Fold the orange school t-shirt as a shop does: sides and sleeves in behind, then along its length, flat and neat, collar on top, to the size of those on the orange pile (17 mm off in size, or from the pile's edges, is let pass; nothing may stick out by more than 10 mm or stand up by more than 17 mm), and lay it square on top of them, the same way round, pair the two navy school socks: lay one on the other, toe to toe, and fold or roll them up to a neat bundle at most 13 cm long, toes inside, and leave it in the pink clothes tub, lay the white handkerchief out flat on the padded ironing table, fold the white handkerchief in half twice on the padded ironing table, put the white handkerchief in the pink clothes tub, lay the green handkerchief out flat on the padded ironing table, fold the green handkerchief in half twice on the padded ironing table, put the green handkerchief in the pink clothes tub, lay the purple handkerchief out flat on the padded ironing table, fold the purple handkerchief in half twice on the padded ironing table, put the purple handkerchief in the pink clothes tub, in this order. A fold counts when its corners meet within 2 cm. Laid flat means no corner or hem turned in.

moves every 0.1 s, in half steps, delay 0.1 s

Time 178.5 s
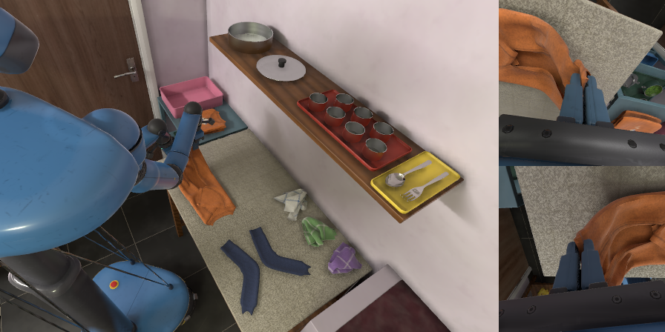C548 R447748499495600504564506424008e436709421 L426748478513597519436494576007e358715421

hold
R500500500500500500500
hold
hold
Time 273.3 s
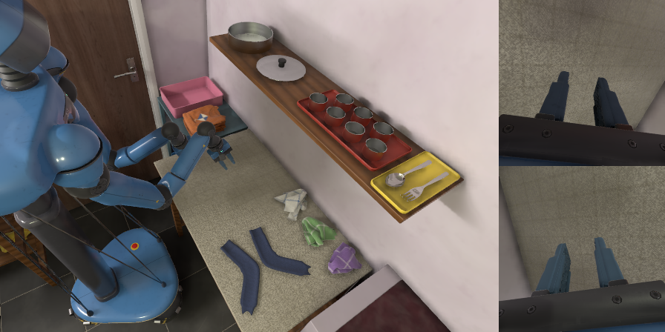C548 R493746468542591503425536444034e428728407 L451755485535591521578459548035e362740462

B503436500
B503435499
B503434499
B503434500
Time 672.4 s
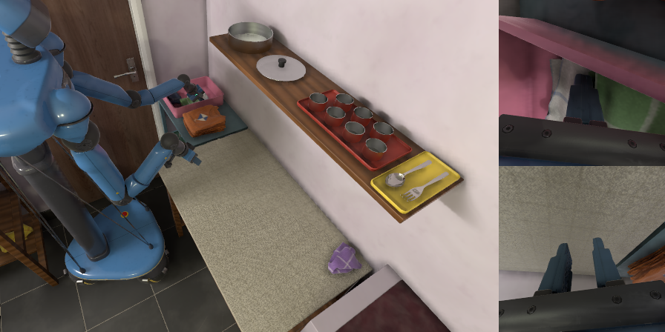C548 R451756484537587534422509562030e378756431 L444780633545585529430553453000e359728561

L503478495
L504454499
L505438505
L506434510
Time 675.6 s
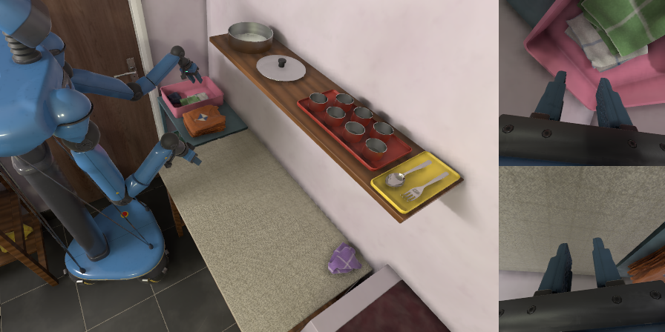C548 R451756484537587534422509562030e378756431 L435744637538589526411527536046e361721568

L506520501514530510505
L506520501512530509500
L505520503514530510505
L507520504514530510500
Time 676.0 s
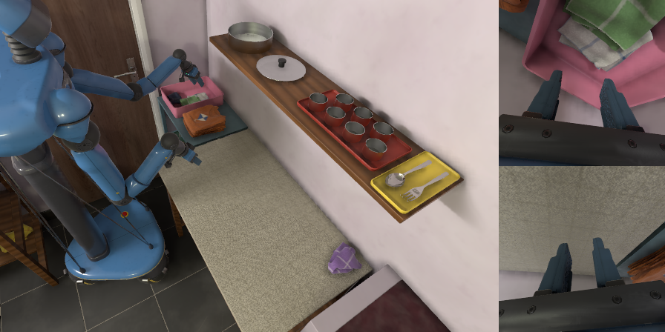C548 R451756484537587534422509562030e378756431 L436749638537589526421516559056e361721568

L508520502512528509505
L507518504514528510500
L505524503512528509500
L502540500507518506500
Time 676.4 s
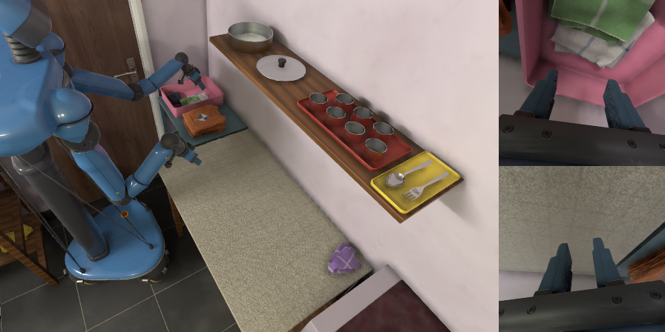C548 R451756484537587534422509562030e378756431 L438754639536589527435503576061e362721567

L500556500
L500566500
L500562500
L498536500
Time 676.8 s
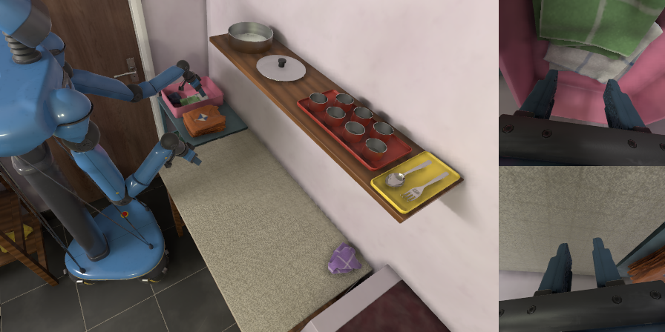C548 R451756484537587534422509562030e378756431 L438767639536589527439500579061e361722567

L498510500
hold
hold
L500512500
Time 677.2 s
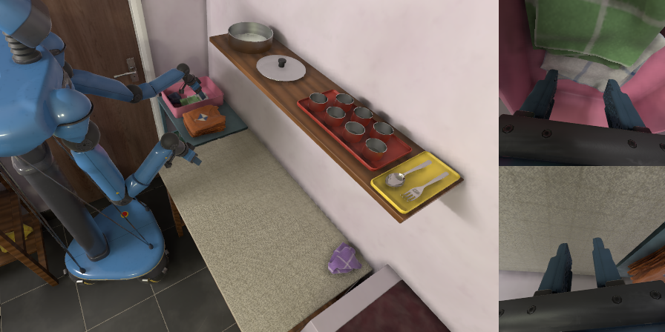C548 R451756484537587534422509562030e378756431 L438770639536589527439500579061e361723566

L500526500500502500500
L498530501500504500500
L498528501
L498522501502502500500
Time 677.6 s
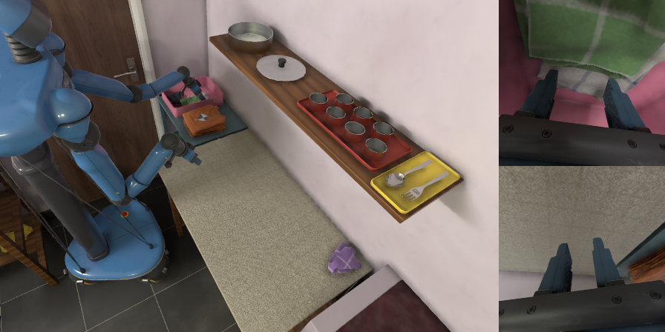C548 R451756484536587534422509562030e378756431 L438775639536589526440500580061e360723566

L500516500
L500512500
L500510500500500500505
L498506500
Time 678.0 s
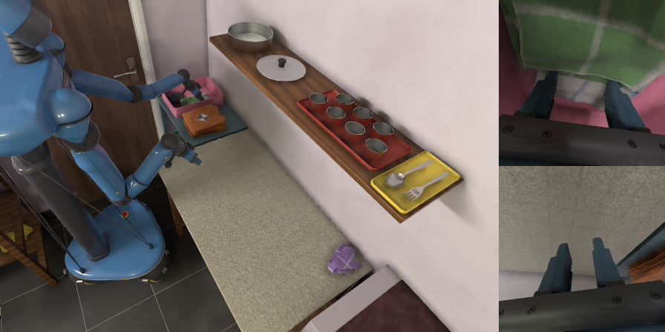C548 R451756484537587534422509562030e378756431 L438779639536589527441500581061e360723566

hold
hold
L500504500
hold
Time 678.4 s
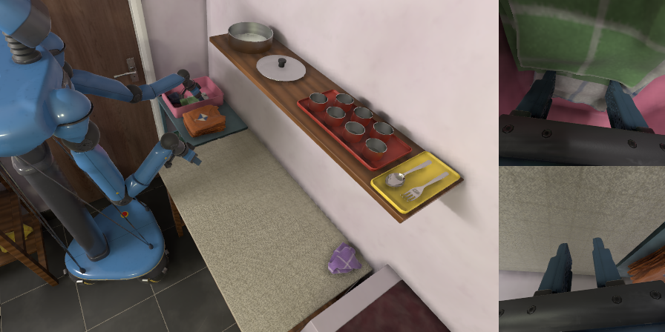C548 R451756484537587534422509562030e378756431 L438779639537589527441500581066e360723566

L500502498500500500504
hold
L500504500500500500505
hold
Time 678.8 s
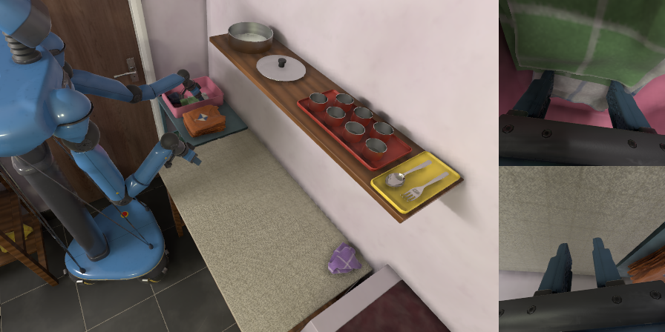C548 R451756484537587534422509562030e378756431 L438779639537589527441500581074e360723566

L500502500500500502504
hold
hold
hold
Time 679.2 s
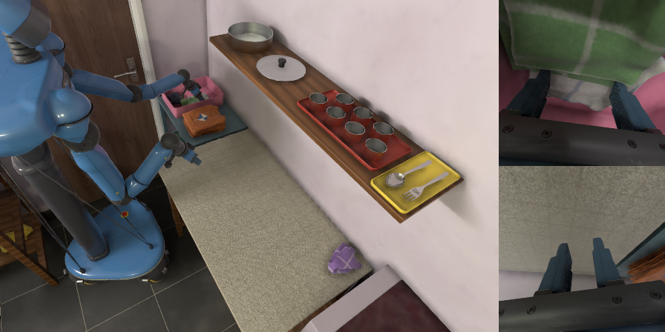C548 R451756484537587534422509562030e378756431 L438779639537589526441500581078e360723567

hold
L499492498
L499482498
L500476500
L503476503502500499492
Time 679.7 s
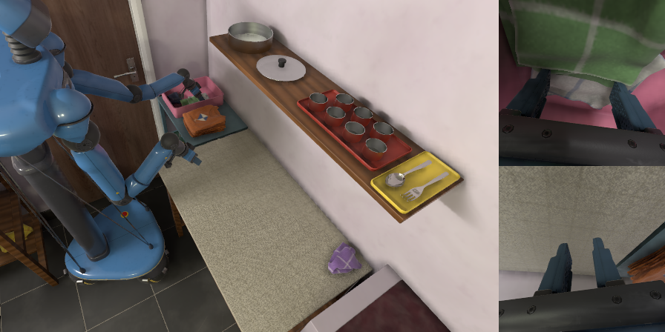C548 R451756484536587534422509562030e378756431 L438778639536589526441500581078e360723566

L521484514508494494500
L539494526511488488484
L546498532514486485500
L544500532514488487500
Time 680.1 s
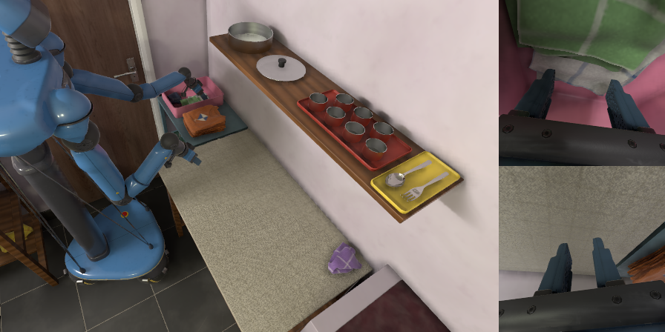C548 R451756484537587534422509562030e378756431 L442774642539586532437499578062e362721567

L527508517508492492500
L507516504
L498524500502500499500
L500522502502500500504
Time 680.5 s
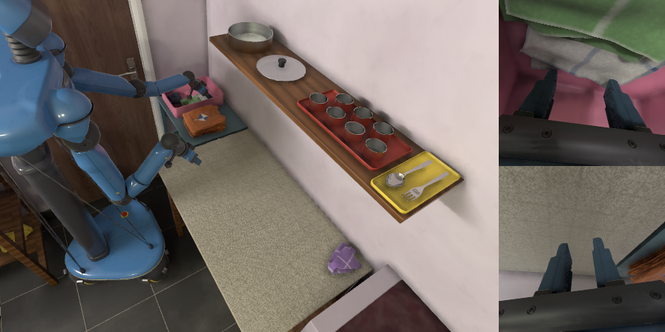C548 R451756484537587534422509562030e378756431 L448777646542581541432498574062e366716568

L500514500500500500500
L500504500500500500508
hold
L498504500500500500504
